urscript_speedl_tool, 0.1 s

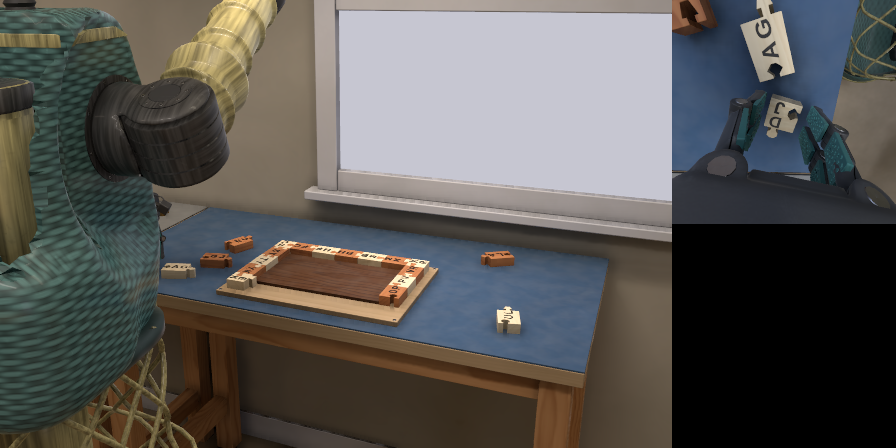R -462 629 1620, 0 100 0, -62 0 -78, 55. Base. Camera 678, 0 33 95, 100 1 0

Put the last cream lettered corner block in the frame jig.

speedl(in_tool([0.000, -0.001, 0.036, 0.00, 0.00, 0.00]), a=5)
rq_move(130)
set_base([0.000, 0.000, 0.00])
